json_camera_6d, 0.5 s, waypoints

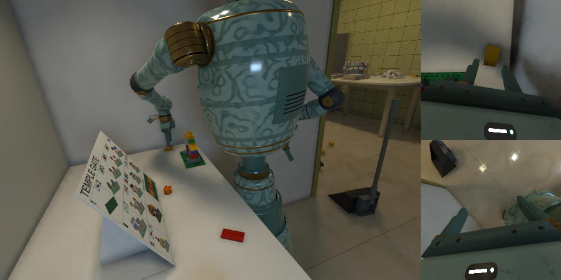R 419 70 1125, 52 81 26, -18 40 -90, 110. L -235 6 1202, 7 93 37, -5 -36 93, 50. Base. Camera 1240, -8 -93 -37
{"right": {"position": [0.419, 0.070, 1.125], "rotation": [0.838, -0.418, -0.351, -0.176, 0.402, -0.899], "gripper": 0.110}, "left": {"position": [-0.235, 0.006, 1.202], "rotation": [-0.996, 0.087, -0.021, -0.051, -0.365, 0.930], "gripper": 0.050}, "base": [0.000, 0.000, 0.000]}

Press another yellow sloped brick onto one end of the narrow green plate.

{"right": {"position": [0.419, 0.070, 1.124], "rotation": [0.836, -0.419, -0.355, -0.180, 0.402, -0.898], "gripper": 0.110}, "left": {"position": [-0.235, 0.026, 1.209], "rotation": [-0.996, 0.085, -0.019, -0.049, -0.366, 0.929], "gripper": 0.050}, "base": [0.000, 0.000, 0.000]}
